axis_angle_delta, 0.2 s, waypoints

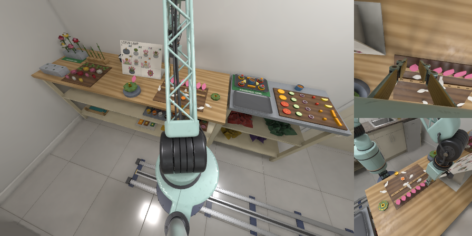R 339 -774 85, 1 13 -99, -100 -1 -1, 45. Base. Camera 2 140 745, 18 -55 -81, -95 -31 0

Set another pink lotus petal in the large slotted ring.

position: -0.2 0.7 -0.6; rotation: -0.59 0.80 0.07 1.0
base: 0.0 0.0 0.0
